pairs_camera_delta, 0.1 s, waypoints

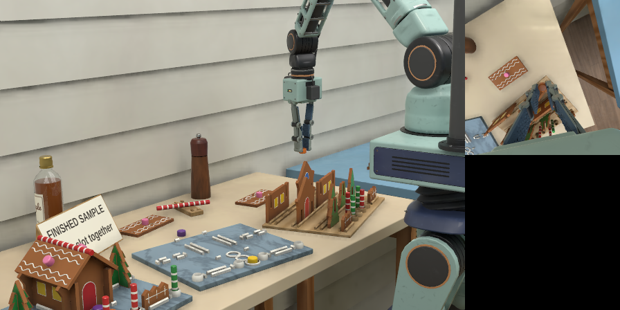R 194 -31 1999, 2 98 22, 78 -16 61, 19. Base. Camera 549, -3 -98 -22

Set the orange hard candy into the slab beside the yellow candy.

position x=-17 y=+4 z=-52 rotation rx=+0.2 ry=+0.0 rz=+0.0 grip=-3 | base forward=+0 left=+0 turn_left=+0.0
